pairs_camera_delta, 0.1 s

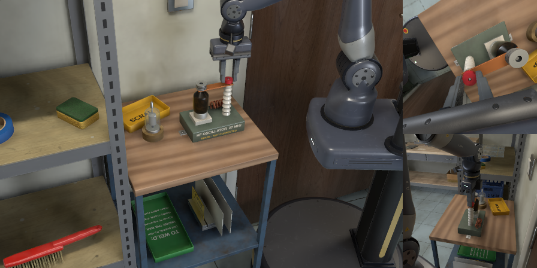R 80 -168 1488, -3 79 61, -97 12 -19, 25. Base. Camera 954, 2 -79 -62

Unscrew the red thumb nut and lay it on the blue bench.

position x=-1 y=-2 z=-2 rotation rx=+0.6 ry=-21.6 rz=-17.0 grip=-25
